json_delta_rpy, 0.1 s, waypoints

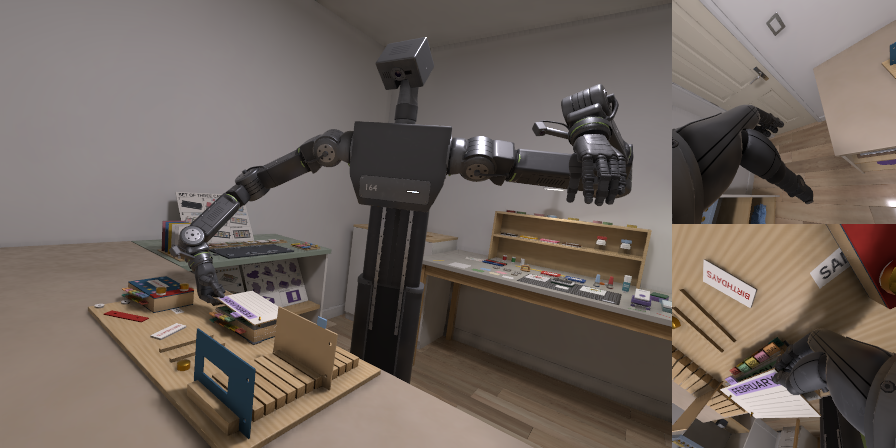R 327 -390 72, 29 95 -14, -3 -14 -99, 0, tips 13 35 103, 20 44 105, 5 44 105, -9 36 47, -18 35 42. L 395 360 419, 0 0 -100, -100 0 0, 81, tips 13 10 103, 18 -89 104, 3 -90 105, -11 -90 102, -24 -88 86. Base. Camera 1102 124 400, -96 -27 -12, -28 95 10

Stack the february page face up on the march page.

{"right": {"position": {"x": 0.7, "y": 0.3, "z": -1.4}, "rotation": {"roll": 0.0, "pitch": 0.1, "yaw": 3.1}, "thumb": {"thumb_x": 6.3, "thumb_y": 38.0, "thumb_z": -28.0}, "index": {"index_x": -5.7, "index_y": -21.4, "index_z": -12.5}, "middle": {"middle_x": -2.3, "middle_y": -20.7, "middle_z": -13.9}, "ring": {"ring_x": -0.2, "ring_y": 0.2, "ring_z": -0.1}, "little": {"little_x": 0.3, "little_y": 0.0, "little_z": 0.0}}, "left": {"position": {"x": 0.5, "y": -0.1, "z": -0.2}}, "base": {"forward": 0.3, "left": 0.6, "turn_left": 0.0}}
